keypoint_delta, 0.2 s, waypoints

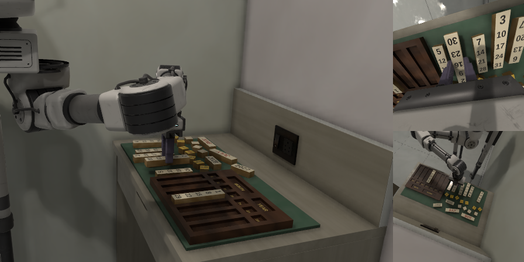R -62 382 1044, 0 100 0, -36 0 93, 24. Camera 437, 1 28 96, 100 -5 0

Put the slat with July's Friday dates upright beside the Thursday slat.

R511483474497501508504501492
